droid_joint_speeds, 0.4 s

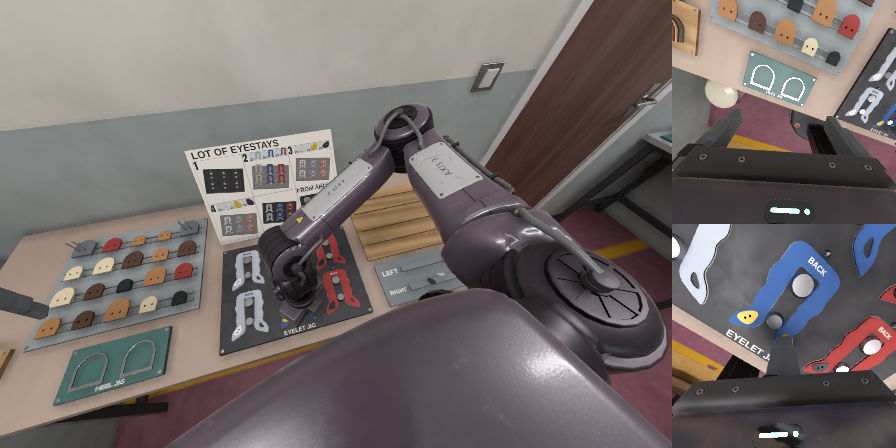R joints 88 23 -115 121 -69 -15 -22, 306 -65 21, 0 0 -100, 45 -89 0, 0. L joints -22 131 22 107 -71 34 129, 445 362 274, 0 0 -100, 0 -100 0, 110. Torso joints 796. Base. Head -31 53. Camera 119 -37 631, 51 -32 -80, -52 -85 0

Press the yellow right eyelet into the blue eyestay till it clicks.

[-0.04, -0.01, -0.03, -0.04, 0.03, -0.03, -0.04, 1.00, -0.02, 0.01, 0.00, -0.02, 0.00, 0.01, 0.00, 0.00, -0.002, 0.000, 0.000, 0.000, 0.00, 0.00]
